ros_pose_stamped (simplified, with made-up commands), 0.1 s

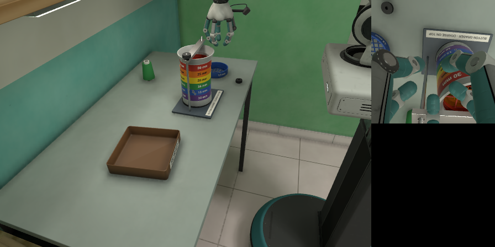R 547 -182 265, 1 0 -100, 78 63 0, 44, tips 0 -30 146, 28 -9 147, 17 24 146, -18 24 146, -28 -10 146. Camera 317 869 671, 29 -74 -61, -95 -32 -6
pose: {position: {x: 0.5466, y: -0.1817, z: 0.2652}, orientation: {x: 0.431, y: 0.903, z: 0.000, w: 0.003}}
gripper: {position: 0.0436}
thumb: {thumb_x: 0.0000, thumb_y: -0.0300, thumb_z: 0.1465}
index: {index_x: 0.0284, index_y: -0.0089, index_z: 0.1465}
middle: {middle_x: 0.0172, middle_y: 0.0238, middle_z: 0.1463}
ring: {ring_x: -0.0176, ring_y: 0.0243, ring_z: 0.1463}
little: {little_x: -0.0283, little_y: -0.0095, little_z: 0.1461}

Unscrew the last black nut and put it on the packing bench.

pose: {position: {x: 0.5672, y: -0.1408, z: 0.2796}, orientation: {x: 0.502, y: 0.865, z: -0.001, w: 0.000}}
gripper: {position: 0.0439}
thumb: {thumb_x: 0.0000, thumb_y: -0.0294, thumb_z: 0.1466}
index: {index_x: 0.0284, index_y: -0.0084, index_z: 0.1469}
middle: {middle_x: 0.0168, middle_y: 0.0233, middle_z: 0.1464}
ring: {ring_x: -0.0169, ring_y: 0.0237, ring_z: 0.1463}
little: {little_x: -0.0279, little_y: -0.0089, little_z: 0.1463}
